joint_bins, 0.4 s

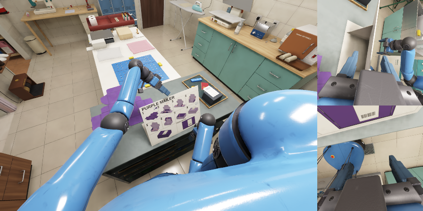R joints 44 -13 120 0 -108 -44, 276 -402 40, 0 0 -100, 0 -100 0, 94. L joints -34 60 44 46 -100 -35, 533 -273 294, -40 -58 -71, -86 -2 50, 60. Torso joints 760. Base. Camera 98 -31 817, 54 -25 -80, -42 -91 0

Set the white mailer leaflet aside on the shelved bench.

129 128 128 128 128 128 255 120 125 119 126 142 125 163 128 128 128 128
